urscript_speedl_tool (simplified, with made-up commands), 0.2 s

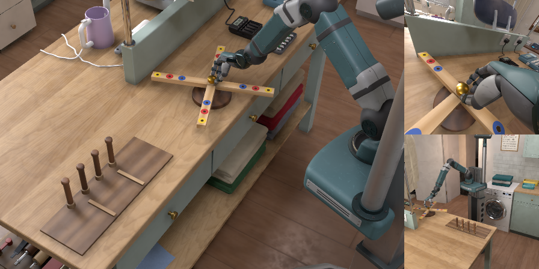R 60 1270 1552, -42 90 -6, -14 0 99, 21, tips 19 27 123, 24 71 125, 6 54 119. Camera 1358, 0 71 71, 100 -1 0

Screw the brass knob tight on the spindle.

speedl(in_tool([0.022, -0.001, -0.047, 0.00, 0.00, 0.00]), a=5)
rq_move(129)
set_thumb([-0.018, -0.041, 0.005])
set_index([0.001, 0.004, 0.000])
set_middle([0.003, 0.058, 0.017])
